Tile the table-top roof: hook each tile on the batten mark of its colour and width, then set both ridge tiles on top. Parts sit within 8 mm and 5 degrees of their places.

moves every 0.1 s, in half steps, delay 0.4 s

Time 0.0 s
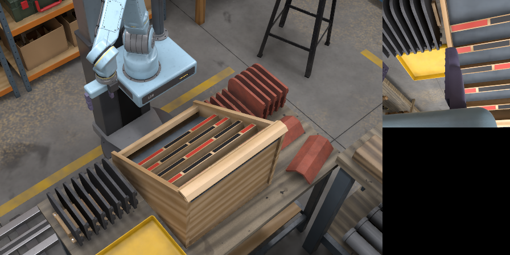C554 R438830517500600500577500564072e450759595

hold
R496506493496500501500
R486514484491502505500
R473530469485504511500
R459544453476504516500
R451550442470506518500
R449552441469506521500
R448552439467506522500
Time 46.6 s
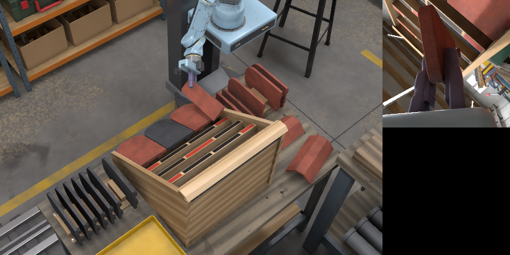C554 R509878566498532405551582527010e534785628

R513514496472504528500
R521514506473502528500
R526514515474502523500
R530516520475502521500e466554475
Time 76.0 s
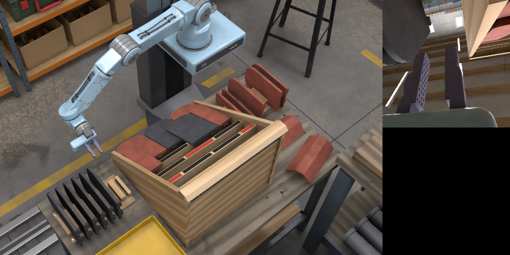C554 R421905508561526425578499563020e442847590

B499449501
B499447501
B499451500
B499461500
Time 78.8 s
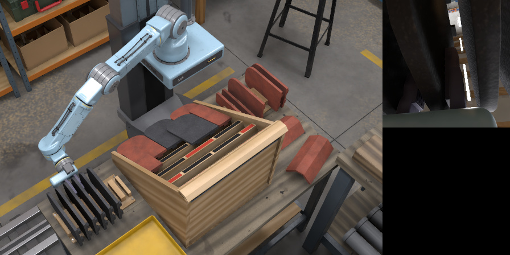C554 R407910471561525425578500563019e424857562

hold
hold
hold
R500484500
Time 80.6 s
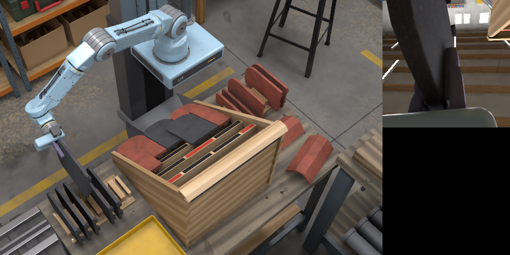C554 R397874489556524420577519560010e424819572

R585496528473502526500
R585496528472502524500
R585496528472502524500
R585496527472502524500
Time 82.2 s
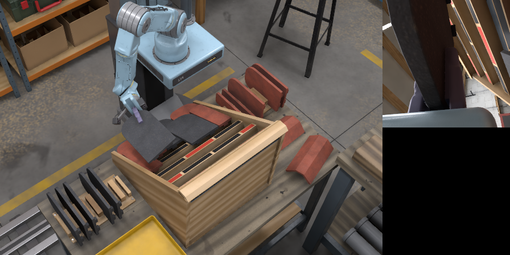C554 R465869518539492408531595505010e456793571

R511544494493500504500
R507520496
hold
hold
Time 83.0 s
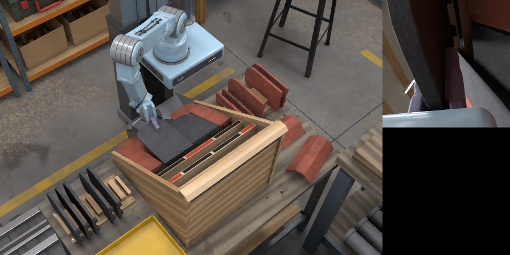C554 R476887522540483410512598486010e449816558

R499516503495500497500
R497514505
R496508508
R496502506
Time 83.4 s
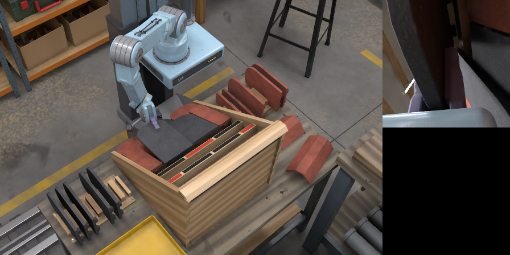C554 R476889522540482410511598485010e448819558

hold
hold
hold
R501500502500500500510
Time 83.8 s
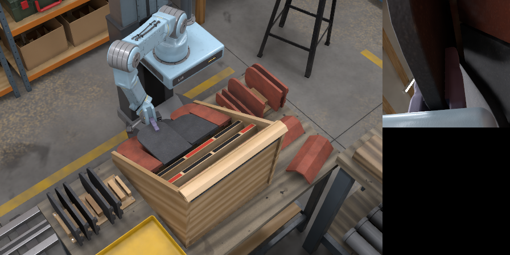C554 R475892523540481410512598484010e446822557

R501500502500500500509
hold
R498498501
R496506506501500502500
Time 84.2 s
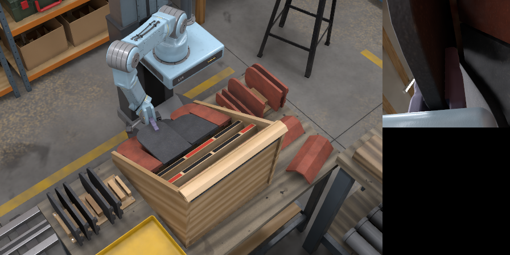C554 R475892523540480410512598484010e445822557

R490518514506500506500e510504492
R482532523512500511500
R476542529516500511500
R473546534516500511500
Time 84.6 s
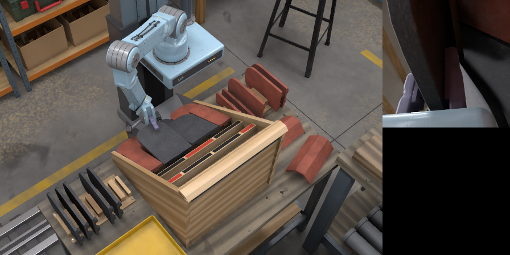C554 R475892523540481410512598484020e445822557

R474542536514500510500
R477532533511502507500
R481518525507502502500
R486500515509502495500
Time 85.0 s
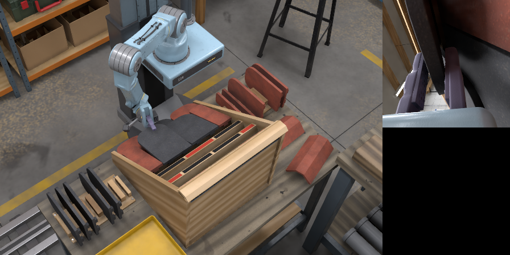C554 R471900528541492409505600493020e447824555

R490480501516506486500
R488468489525508481500
R478470480529508480500
R468476473528510478500
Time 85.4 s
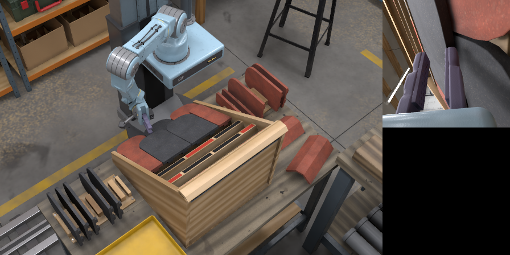C554 R467905534540500409501600500020e445828555

R459480465530510477500
R454482463530510477500
R453486459529510480500
R448486458531510479500e536464513
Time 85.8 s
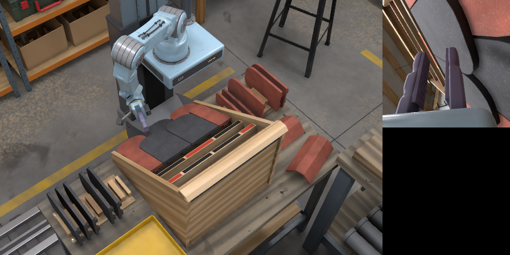C554 R462899531535513407518596520020e452814558

R449488460531510479500e531470511
R449488462529510480500e521476512
R449486460528510478500e512480511
R449486460530510477500
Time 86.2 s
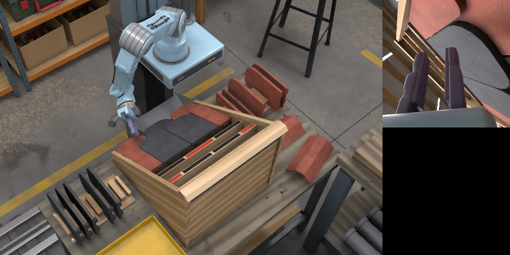C554 R453896523532527409533587537020e458806561

R451486460531510479500
R449488462531510479500
R449488462531510479500
R449492462531510479500
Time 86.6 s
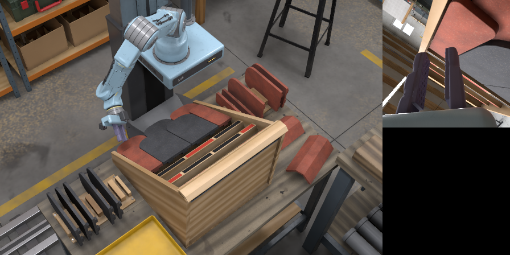C554 R442893514532541415550570552020e463800563

R452498463531510479500
R452504463530510477500
R450508464530510477500e470538485
R453516467528510478500e466546482
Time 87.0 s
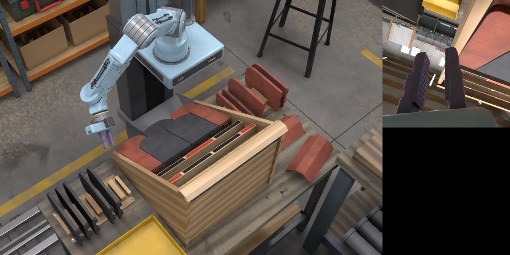C554 R430890505534556425564544563020e461800564

R455522466528510478500
R461522473525508481500
R472518480519506487500
R485510488510504492500
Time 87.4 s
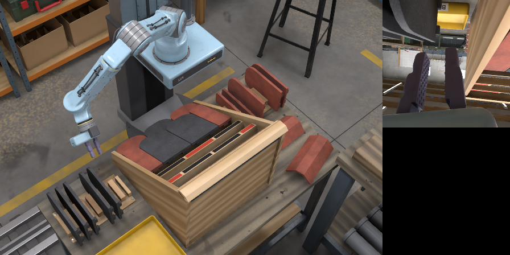C554 R421892497539565435573521565020e456805562

R492504496
hold
hold
hold
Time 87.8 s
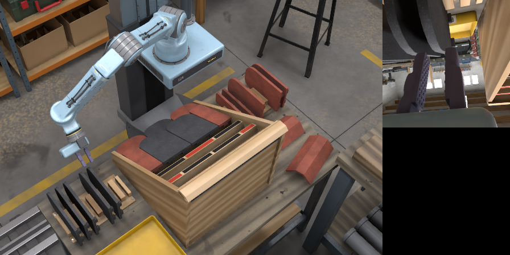C554 R414896492544571445578501563020e447816559

R509514489
R518528477
R528544463
R532552458
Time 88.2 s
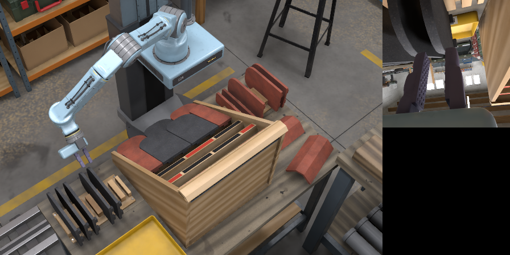C554 R413896492544570445578500563020e447816559

R529546461
R520532472
R508518485
R499506490
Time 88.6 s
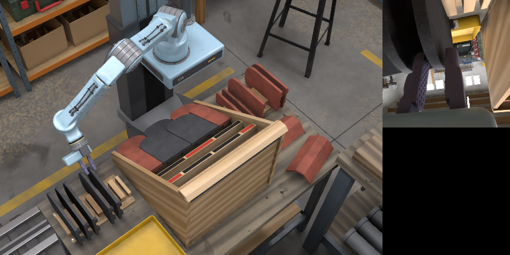C554 R418903486545570445578500563020e448821556

R495500497
hold
hold
R500500500500502500480
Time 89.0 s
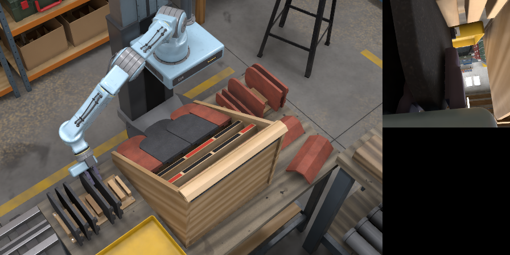C554 R421909480545570445578500563020e450828553

hold
R500500500500500500500
hold
hold
hold
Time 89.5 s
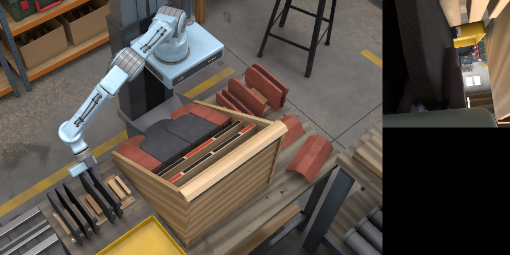C554 R421909481544570444578500562011e450828553

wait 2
R499480498
R499458498
R501428502496500501500
R497418509492502503500
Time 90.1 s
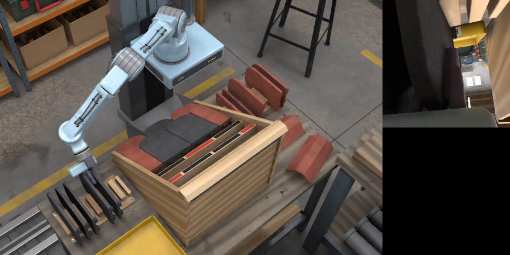C554 R421909481544570444578500562010e449828553

R492430526487502511500
R489456544480502517500
R487474555476502523500e526446521
R485480558473502526500
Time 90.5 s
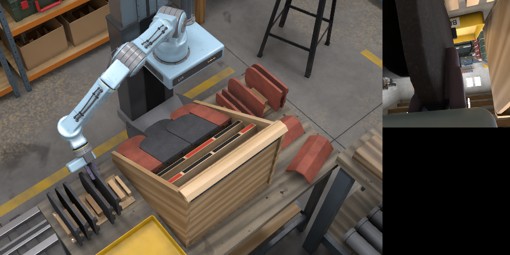C554 R421897481543571444578502562010e452819556

R497480554471504527500
R508476548471504527500
R523472539473502528500
R537468530473502528500
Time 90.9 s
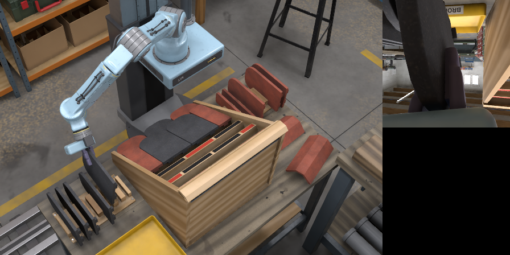C554 R418890492530567432577525558010e458807560

R555464520473502526500
R566460514471502527500e561466513
R573456509471502527500
R576454506472502528500
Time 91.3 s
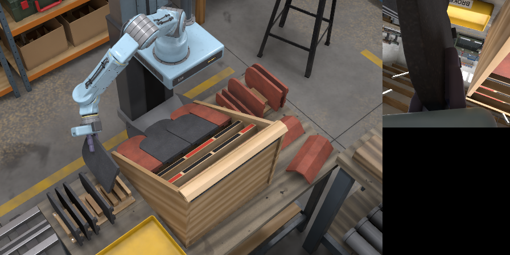C554 R422885501515556419571551548010e465797565

R578454508472502528500
R578454508471502527500
R578454508471504527500
R578452508471504527500
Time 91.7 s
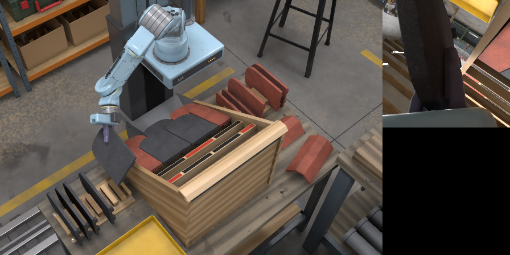C554 R437876504502540409559573534010e479789569

R578454508472502528500e566494514
R578454508472502528500
R578458506471504527500
R575464503471504527500
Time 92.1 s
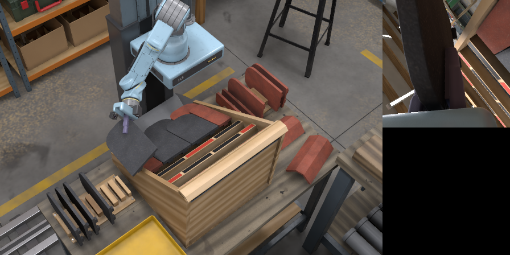C554 R452868506494523403545587519010e489786572

R561492492475502525500
R542522480477502520500
R516556465485502513500
R495576460492502507500
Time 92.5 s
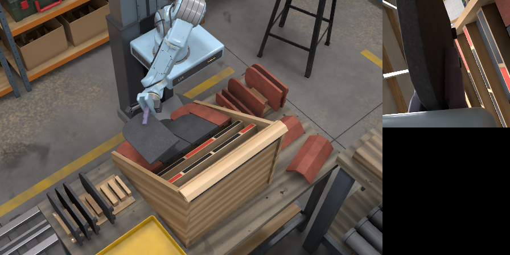C554 R469859508489501401526597499010e503784576

R491568465494500502500
R499546479
R503522491
hold
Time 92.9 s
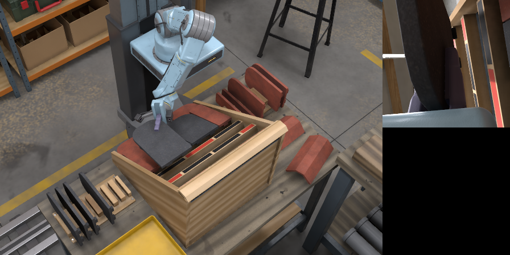C554 R476866502488488401512598486010e512796568

hold
hold
hold
hold
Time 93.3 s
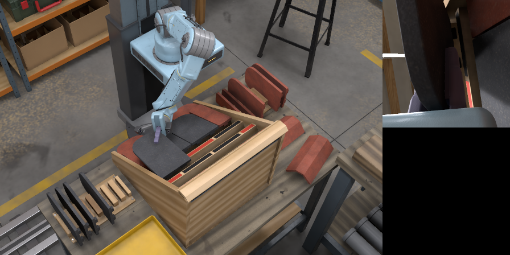C554 R476876498489487402512598485010e512808560

R500496500496500499500
R500494500
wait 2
R500498500
hold
R500500500
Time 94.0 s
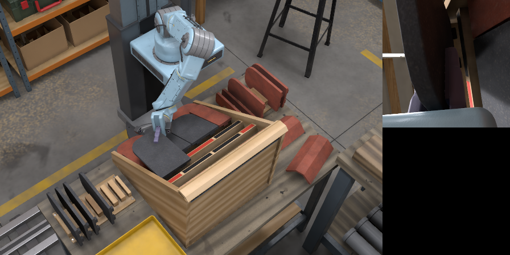C554 R475875498489486402512598484010e512808559

R498504501
R498510501498500501500
R496516501
R497516503500500500500
R494512506
R496504506
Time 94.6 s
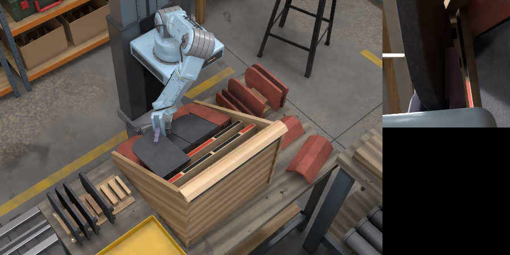C554 R475876499489486402512598484010e512809559

hold
hold
R499500503503500501510
R499500503503500501509
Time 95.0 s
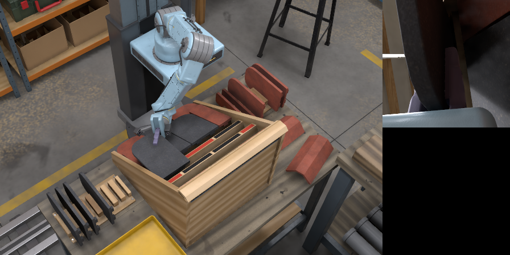C554 R474879499489487402512598485011e511811557

hold
hold
R499502503
R491512511505500503500
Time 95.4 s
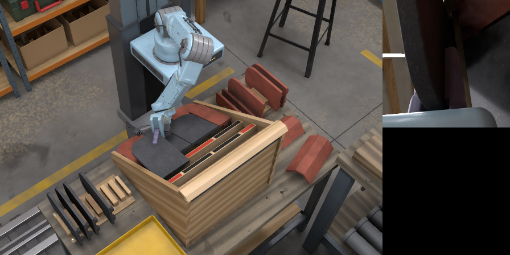C554 R474880499489487402512598485017e511811557

R484524520509500508500
R476534529512500511500
R472540537516500511500
R471542539516500509500
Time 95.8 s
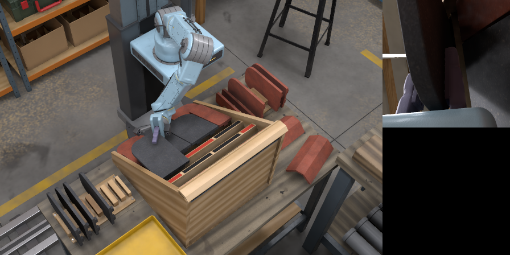C554 R474880500489487402512598485020e511812557

R473540539513500508500
R475534534508500506500
R478524530504500501500
R492506520507498489500
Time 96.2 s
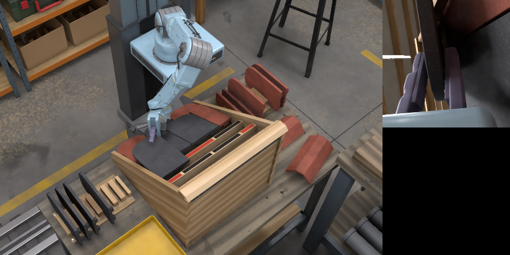C554 R469887506489496401504600495020e509817554

R503490509512496479500
R503480503515494474500
R492484503515494470500
R476490504516494467500
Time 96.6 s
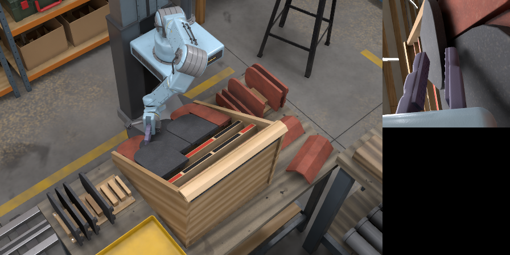C554 R464894512489500401501600500020e505821551

R463494504518494466500
R446502503518494466500
R433508501518492466500
R425512502518492466500
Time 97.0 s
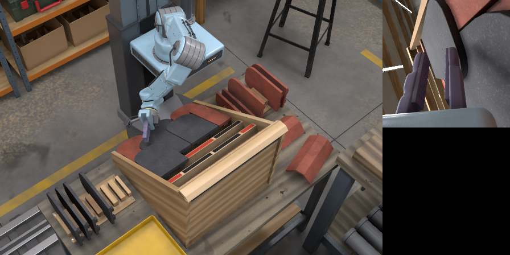C554 R464891513494512401519598511020e503813554

R423514503518492466500
R423516503518492466500
R425514502519494468500
R423514503519494468500
